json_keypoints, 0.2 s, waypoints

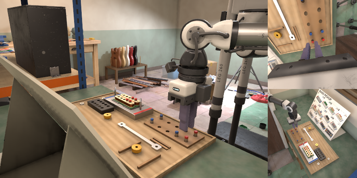R 631 15 64, 0 0 -100, -100 2 0, 16. Camera 1039 274 316, -62 -71 -32, -76 65 1
{"arm": {"points": [631.2, 14.8, 184.4, 649.2, 14.4, 64.4, 613.4, 15.0, 64.4]}}

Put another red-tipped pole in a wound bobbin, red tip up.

{"arm": {"points": [631.5, 16.6, 172.4, 649.0, 17.2, 52.4, 613.2, 17.8, 52.5]}}
